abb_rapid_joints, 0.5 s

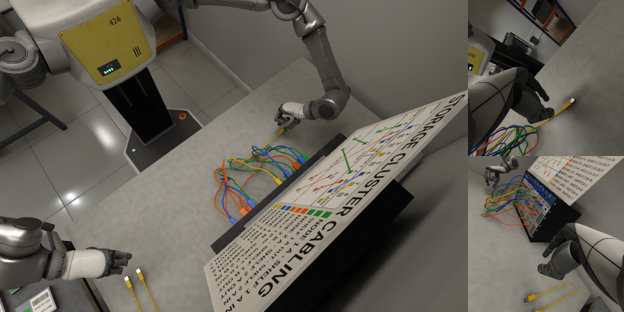R joints 70 89 -82 111 121 -23 -30, 621 -347 193, 13 21 -97, 66 71 25, 8, tips 16 34 134, 17 68 135, 7 47 80, -11 43 71. L joints 82 57 -122 58 -33 89 -4, 583 362 78, 3 -30 -95, 99 11 -1, 8, tips 16 -34 134, 17 -68 135, 7 -47 80, -11 -44 71. Torso joints 695. Base. Camera 829 -98 941, -29 24 -93, 65 76 -1
T_ROB_R: MoveAbsJ [69.7,89.1,-81.6,111.4,121.1,-23.0,-30.2], vmax, fine, tool0;
T_ROB_R: g_MoveTo 7.7;
T_ROB_R: Set_thumb [15.8,33.6,134.2];
T_ROB_R: Set_index [16.6,68.2,135.4];
T_ROB_R: Set_middle [6.8,46.9,79.8];
T_ROB_R: Set_ring [-10.7,43.5,70.9];
T_ROB_L: MoveAbsJ [81.6,57.1,-122.0,57.7,-33.5,89.1,-4.1], vmax, fine, tool0;
T_ROB_L: g_MoveTo 7.7;
T_ROB_L: Set_thumb [15.7,-33.5,134.4];
T_ROB_L: Set_index [16.7,-68.0,135.3];
T_ROB_L: Set_middle [7.1,-46.8,79.7];
T_ROB_L: Set_ring [-10.5,-43.7,71.5];
Set_torso [694.9];
Set_base [0.0,0.0,0.0];

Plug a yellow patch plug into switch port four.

T_ROB_R: MoveAbsJ [69.7,89.0,-81.6,111.3,121.1,-23.1,-30.2], vmax, fine, tool0;
T_ROB_R: g_MoveTo 8.1;
T_ROB_R: Set_thumb [15.6,33.7,134.2];
T_ROB_R: Set_index [17.0,68.8,135.9];
T_ROB_R: Set_middle [6.7,47.6,79.9];
T_ROB_R: Set_ring [-10.7,43.6,70.3];
T_ROB_L: MoveAbsJ [80.0,56.1,-122.1,56.2,-33.9,88.3,-4.9], vmax, fine, tool0;
T_ROB_L: g_MoveTo 10.8;
T_ROB_L: Set_thumb [15.2,-30.5,134.4];
T_ROB_L: Set_index [16.2,-71.0,135.3];
T_ROB_L: Set_middle [7.0,-47.0,79.8];
T_ROB_L: Set_ring [-10.5,-43.7,71.2];
Set_base [0.1,0.0,0.0];
